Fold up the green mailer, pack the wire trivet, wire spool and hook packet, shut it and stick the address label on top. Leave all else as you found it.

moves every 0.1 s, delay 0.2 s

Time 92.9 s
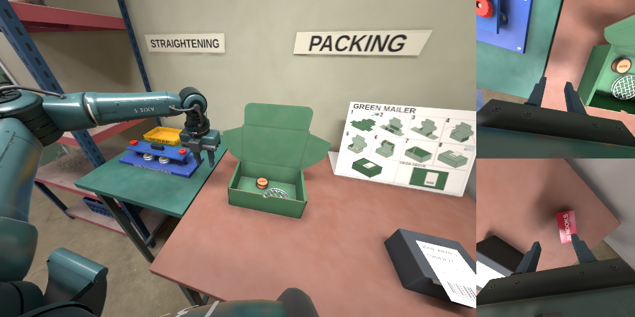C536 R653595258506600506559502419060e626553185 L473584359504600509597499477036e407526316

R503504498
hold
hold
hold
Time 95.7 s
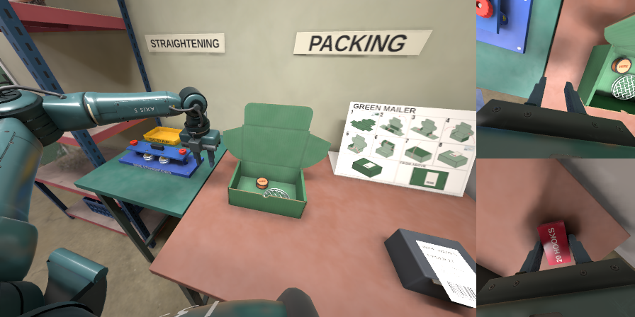C536 R657610255506600505557501418050e625553183 L473584359504600509597499477036e407526316

R500500500500500500497
hold
R500500500500500500497
hold
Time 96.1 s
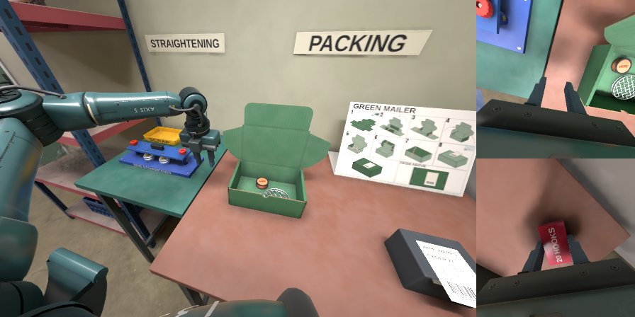C536 R657610255506600505557501417045e625553183 L473584359504600509597499477036e407526316

hold
R500500500500500500496
R500500500500500500509
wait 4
R500493500
R499483501
R493469505500499500500
R485457510500498501500
R474453517500496501500
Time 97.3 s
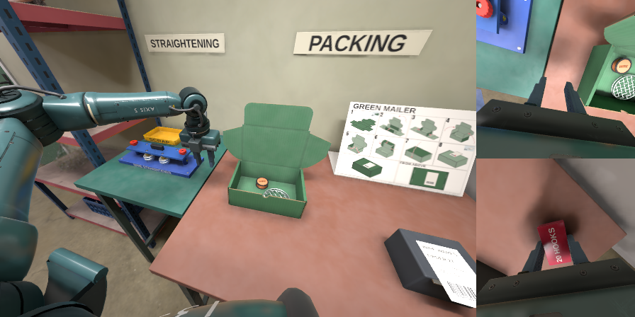C536 R657608255506600505557501417044e625553183 L473584359504600509597499477036e407526316

R464456524500495500500
R455471529499494500500
R448487533500493500500
R445496535500492501500
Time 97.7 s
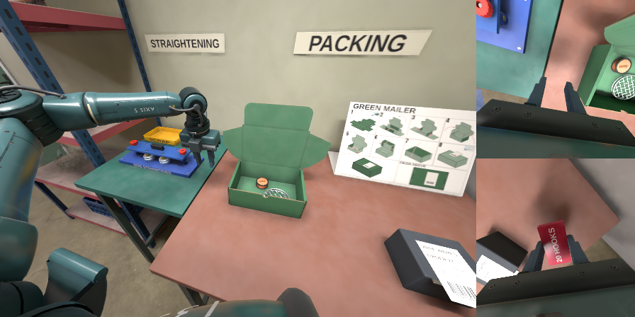C536 R649590260506600506560501420044e627549187 L473584359504600509597499477036e407526316

R444499536500492501500
R444501536500492501500e508473542
R444501536501492501500e504468547
R444501536501492501500e500469552
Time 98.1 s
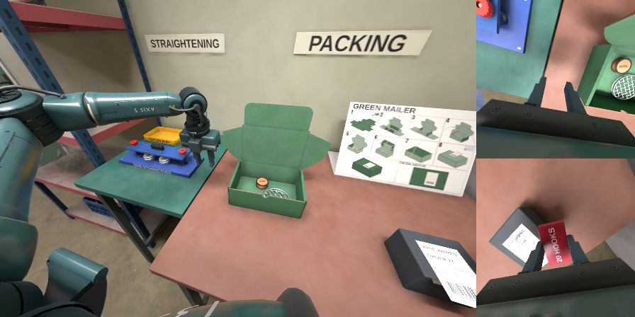C536 R623584276506600505570500428044e632540200 L473584359504600509597499477036e407526316

R444501536500493501500e495472558
R443501537500492501500e490474561
R444500537501492501500e484477561
R444501537501492501500e478482561
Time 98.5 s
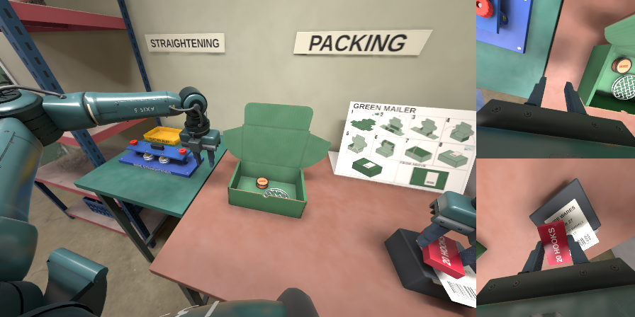C536 R602585289505600506577500436044e632527223 L473584359504600509597499477036e407526316

R444501537501492501500e472485560
R443501537501492501500e467487557
R443500537501493501500
R444500538501492500500
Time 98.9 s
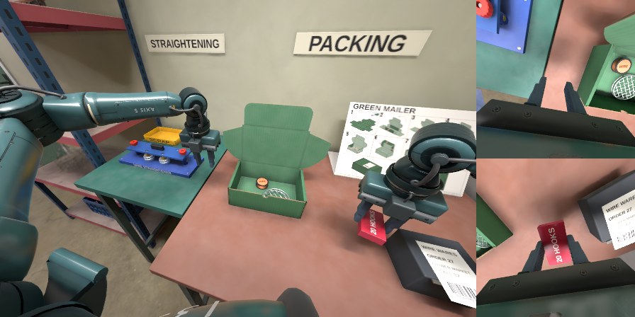C536 R574585307503600506585500447044e623519249 L473584359504600509597499477036e407526316

R444500537501492500500
R444500537501492501500
R444500538501492501500e449503538
R444501538501492501500e445505534
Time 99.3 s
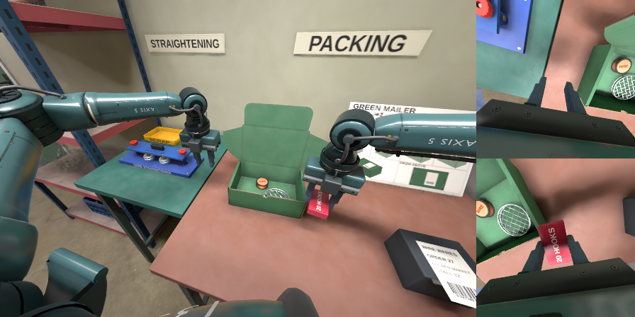C536 R550585322503600506590500457044e605517272 L473584359504600509597499477036e407526316

R445501538501492500500e443508529
R448501535501493500500
R453501532501494501500
R462501527501495501500
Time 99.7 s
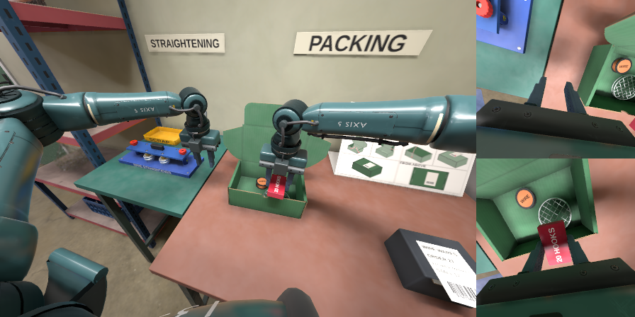C536 R529585335501600506594501467044e582519287 L473584359504600509597499477036e407526316

R473502520502496500500
R486501512
R496500505501499500500
hold
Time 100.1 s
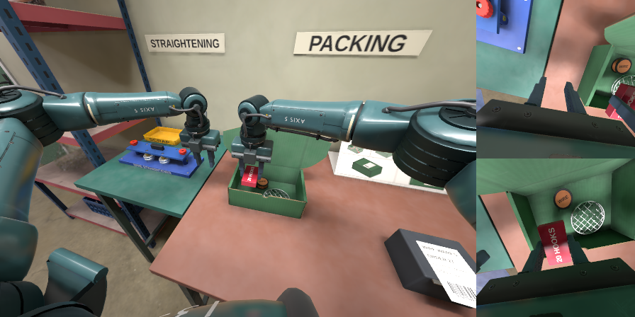C536 R509586348501600506597501475044e562524293 L473584359504600509597499477036e407526316

hold
hold
hold
R501510501
R501521501
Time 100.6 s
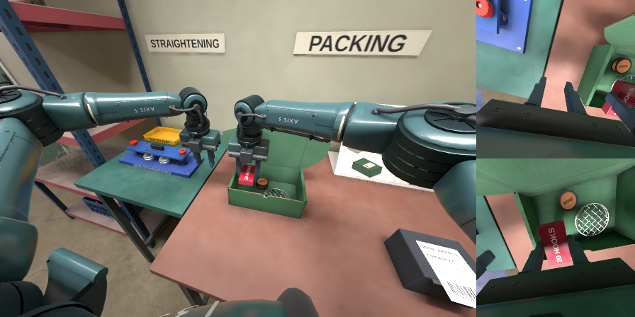C536 R508586349501600507597501476044e561525293 L473584359504600509597499477036e407526316

R500531500
R500536500
R500537500
R500533500
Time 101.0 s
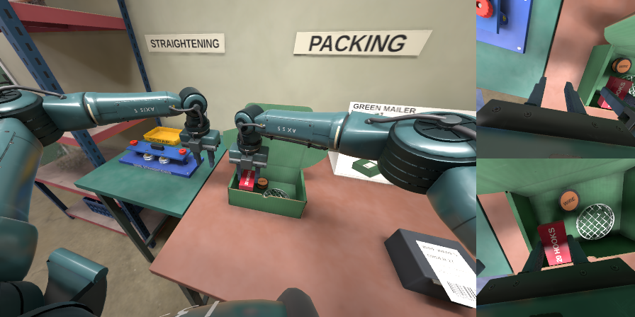C536 R508594349501600507597501476044e561529294 L473584359504600509597499477036e407526316

R499523500
R500514499
R500508500
R500505500
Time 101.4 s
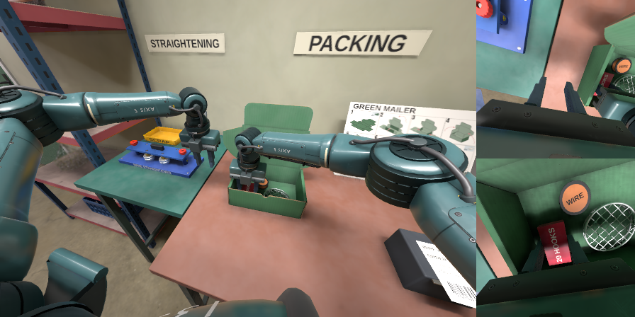C536 R508608349501600507597501476044e560536295 L473584359504600509597499477036e407526316

R500502500
hold
R500502500
hold
R500500500
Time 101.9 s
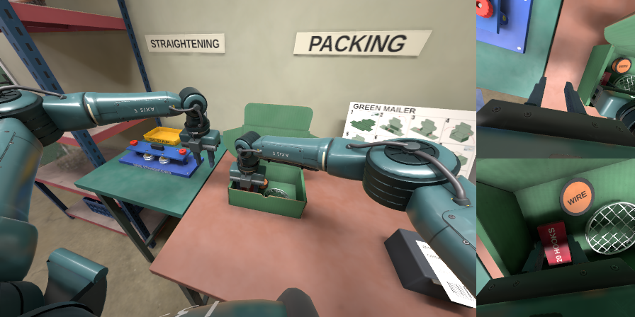C536 R508610350501600507597501476044e560538295 L473584359504600509597499477036e407526317

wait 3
R500500500500500500510
R500501500500500500508
R500502500
hold
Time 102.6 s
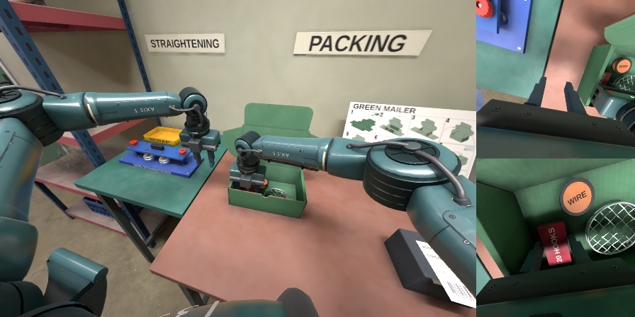C536 R508610349501600507597501476049e560538295 L473584359504600509597499477036e407526316

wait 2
R500499500
R500493500
R500484500
R500476500
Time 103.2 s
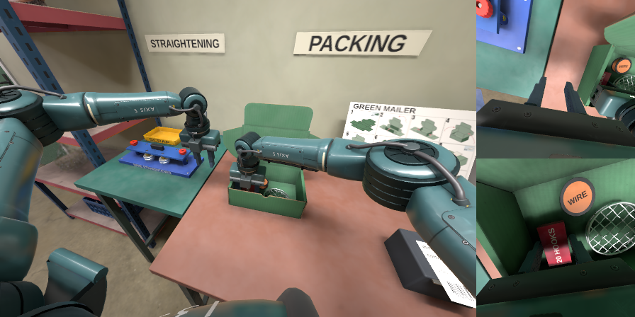C536 R508610349501600507597501476052e560538295 L473584359504600509597499477036e407526316

R500470500
R500465500
R500462500
R500467500
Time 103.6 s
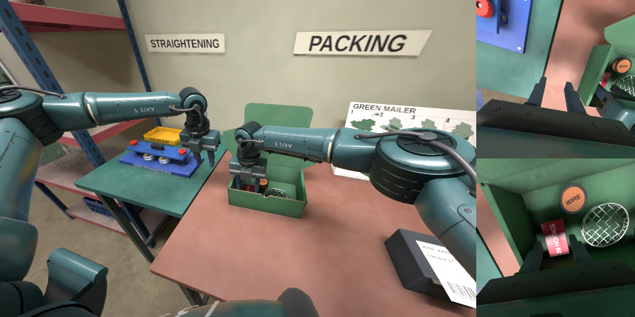C536 R508601349501600507597501476052e561533294 L473584359504600509597499477036e407526316

R500474500
R501485500
hold
hold
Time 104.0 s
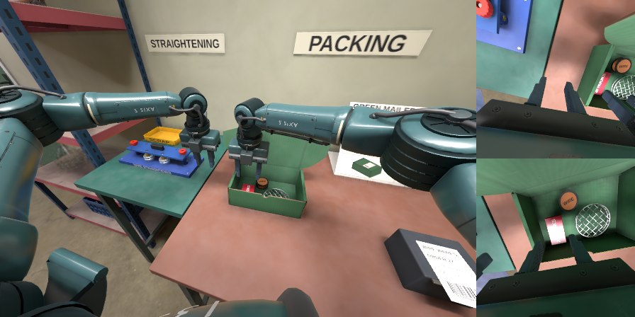C536 R508587349501600507597501476052e561526293 L473584359504600509597499477036e407526316

hold
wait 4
R514497498498507503482 L501497501497493498497
R530493496497515506500 L502493503495485497500
R547489494496523508500 L503490504492478495500
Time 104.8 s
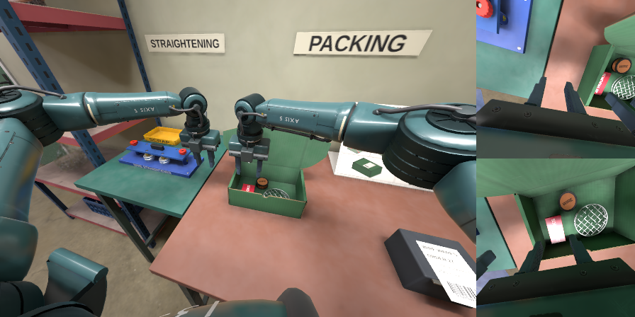C536 R508585349501600507597501476052e561525293 L473584359504600509597499477036e407526316

R556486493494528510500 L503487504490473493500
R560484492493529511500e556494479 L503486505489471493500
R561485492493530511500 L504486505489471493500
R561485492493530511500 L504486505489470493500
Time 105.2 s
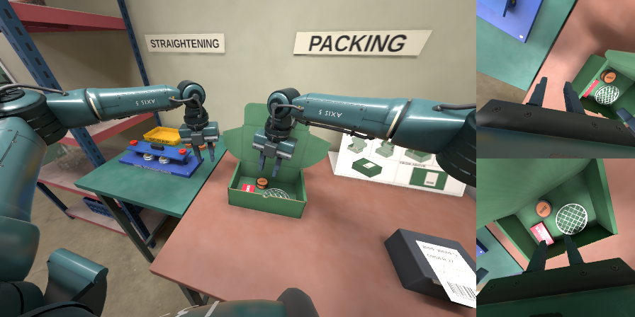C536 R526581347490600502584509447034e580524289 L474579361510600499599490508033e408526317

R561485492494530511500 L503486505489470493500
R561485492494530510500 L503487505489471493500e500495499
R559484494493530511500 L504485507489470493500e499496498
R549479505493530511500 L506480516489469493500e505497502
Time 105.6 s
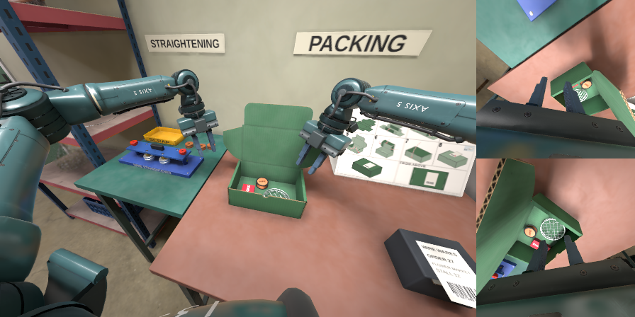C536 R553574344474596501550514415034e602523277 L476573363523597489584486552033e409526318

R537474519493531511500 L509475526488469493500e515495507
R522471532494530510500 L512471534489471493500
R510473538495526509500 L514473537491474493500
R499489530496518506500 L515489526494482496500
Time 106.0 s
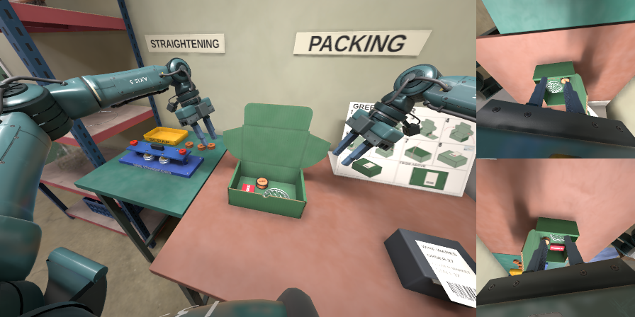C536 R575565346459591507504509401034e611523269 L479564370539591486551492586033e412524319

R492506518498509503500 L514505513497490498500
R494509508500503501500 L509508504
hold
R499500500
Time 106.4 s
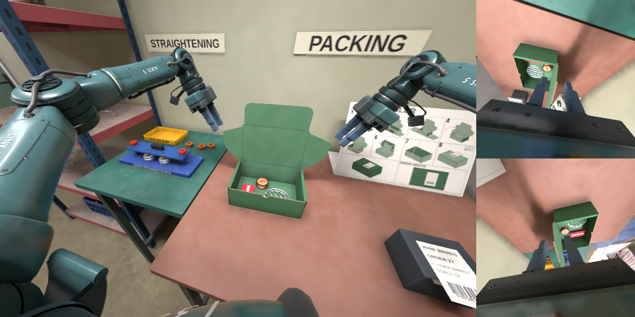C536 R576559357453587513477502403034e603524277 L484558380548587488526499597033e422523323

R499500500500500500500
hold
hold
hold
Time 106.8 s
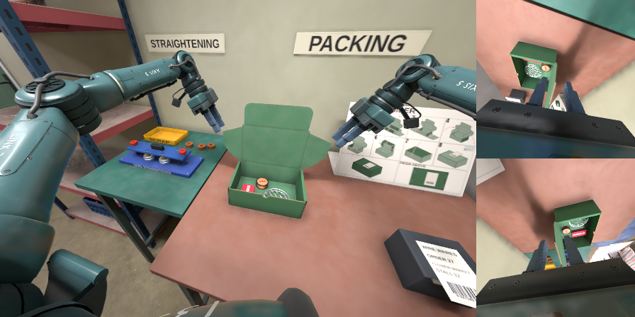C536 R575560359452587514475502403034e603524277 L486560381549587489524499597033e422524323

hold
hold
L499499500
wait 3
R497506501500501500486 L503506499499499500487
R494512501 L506512498499498500500
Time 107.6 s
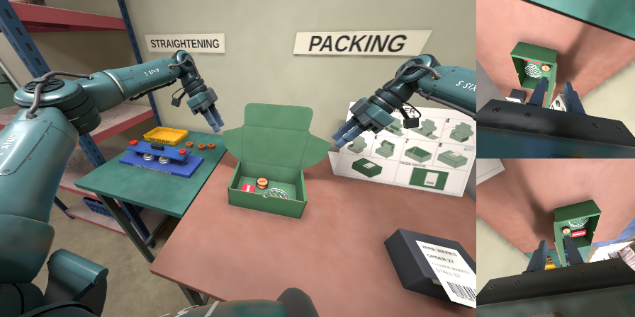C536 R575560359452587514475502403034e603524277 L485559381549587489524499597033e422523323

R492518501500501500500 L509518496500498500500
R490520501500502500500 L510520496500497500500
R490518501 L508519496500497500500
R493514501499501500500 L506514497500498500500
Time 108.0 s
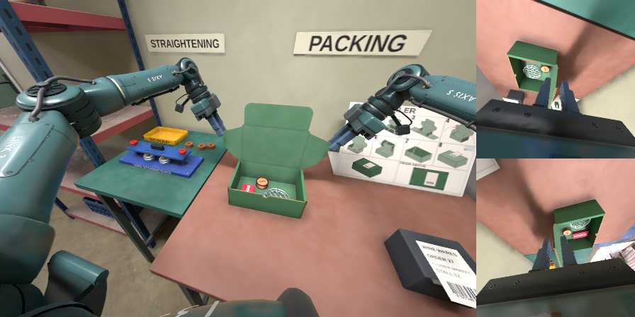C536 R572566359452587515474502404020e603526277 L488565380549587490522499598020e421525323

R496507501 L503507498
hold
R500500500 L500500500
hold
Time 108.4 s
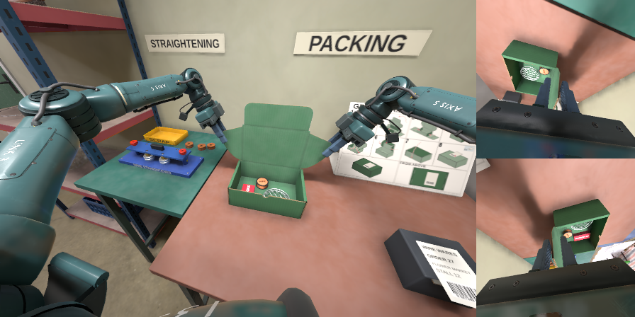C536 R569571360453587514472501404020e604528277 L490570379549587491519500598020e420527323

R500500500500500500480 L501500500500500500480
hold
L500501500
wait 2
L500501500
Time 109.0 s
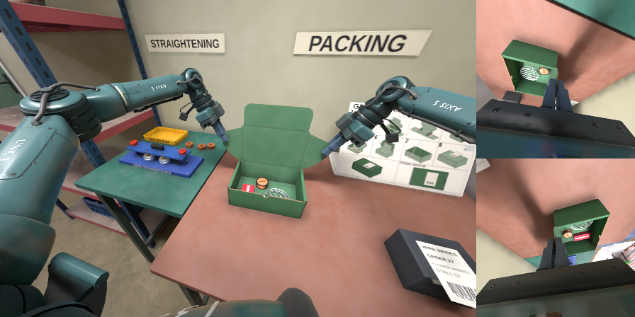C536 R569571360453587514472501404003e604528277 L491570379549587491519500598003e420527323

R499500499501502500500 L500501499500498500500
R498501496500511500500e512491487 L500501495499490500500
R496501492500520500500e519487480 L500501491499480500500
R494501489500524500500 L501501488499476500500e476490486
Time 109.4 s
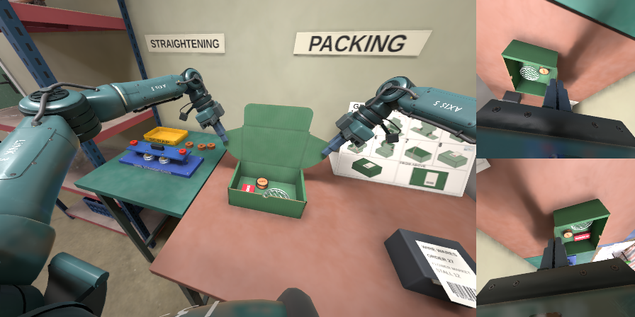C536 R569571359453587515471501404002e604528277 L491570379549587491518499598002e419527323

R492500489500525500500 L502501488499475500500e481488487
R492500491499525500500 L503501489499475500500
R491500492499525500500 L504501489499474500500
R490500493499525500500 L505501489499474500500
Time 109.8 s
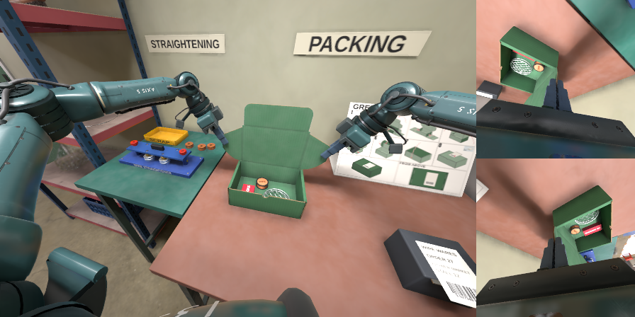C536 R567571355460587530441501419002e612522268 L491570374550587507486500599002e410524318

R489500493500525500500 L506501489499475500500
R489501494500525500500 L507502490500475500500
R488501494501525500500 L507502490501475500500
R488501495502525500500e481471501 L508502490502475499500e510481498
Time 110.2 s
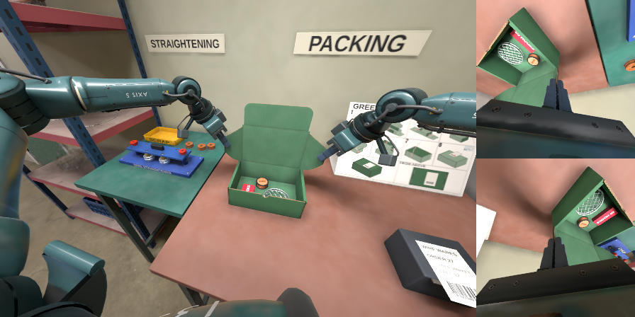C536 R564571352471587541418500443002e613514263 L492570370545587522454501589002e406519314

R488502495503525500500e477472504 L508503491502475499500
R488503496504525500500e480483508 L509503491503475498500
R487503496505525500500e481490510 L509504491504475497500
R487504496506524501500e477490512 L509505491505475497500
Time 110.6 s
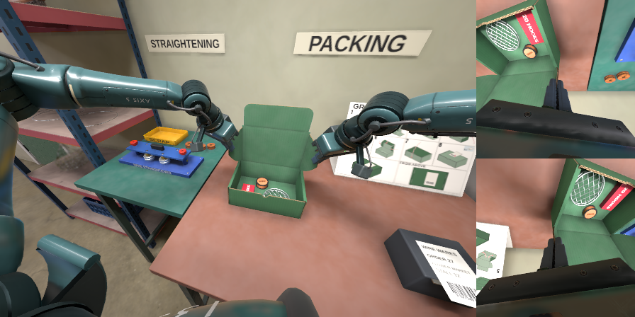C536 R558572349491585552402500482002e606503263 L496571364532585541422500562002e410511313

R488506495508523500500e476491513 L508506491507476496500
R490510493513519499500e484502514 L506510490512480494500
R493514491518514498500e490510516 L502514489518486493500
R496517489521507496500 L499517489521492494500e512520515
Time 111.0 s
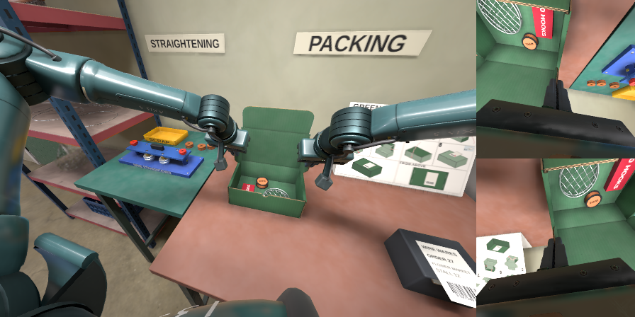C536 R552574346510579560401500517002e596498268 L500573359519580557405501530002e419506315

R498519489521503495500 L497518490522497495500e510530518
R499517490518500495500 L496516493519500496500
R500513493513499496500 L497512495514500498500
R500507496506500498500 L498506498507499499500
